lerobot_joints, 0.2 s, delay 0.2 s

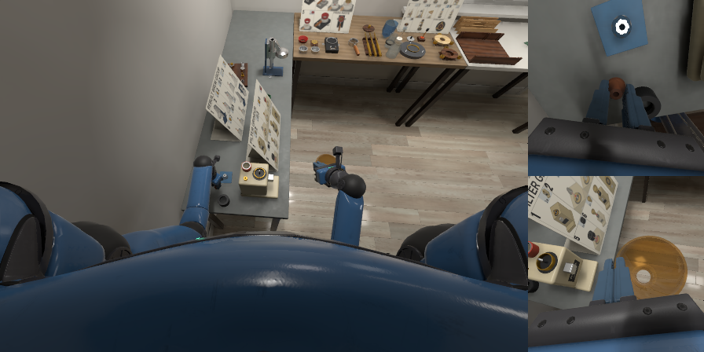R joints 9 -20 130 19 -69 155, 451 -209 310, 68 19 -71, 27 -96 0, 4. L joints 5 7 71 0 -78 147, 463 250 69, 0 0 -100, -46 -89 0, 23. Torso joints 845. Base. Camera 91 0 988, 42 0 -91, 1 -100 0
{"right_j1.pos": 9.5, "right_j2.pos": -20.1, "right_j3.pos": 129.7, "right_j4.pos": 18.9, "right_j5.pos": -68.6, "right_j6.pos": 154.7, "right_grip.pos": 4, "left_j1.pos": 5.1, "left_j2.pos": 7.1, "left_j3.pos": 71.1, "left_j4.pos": 0.1, "left_j5.pos": -78.3, "left_j6.pos": 147.2, "left_grip.pos": 24, "t1.pos": 845.0, "forward.pos": 0.0, "left.pos": 0.0, "turn_left.pos": 0.0}

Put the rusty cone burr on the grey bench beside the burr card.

{"right_j1.pos": 9.5, "right_j2.pos": -20.1, "right_j3.pos": 129.8, "right_j4.pos": 18.9, "right_j5.pos": -68.5, "right_j6.pos": 154.7, "right_grip.pos": 4, "left_j1.pos": 5.4, "left_j2.pos": 8.5, "left_j3.pos": 64.6, "left_j4.pos": 0.1, "left_j5.pos": -72.8, "left_j6.pos": 147.7, "left_grip.pos": 22, "t1.pos": 845.0, "forward.pos": 0.0, "left.pos": 0.0, "turn_left.pos": 0.0}
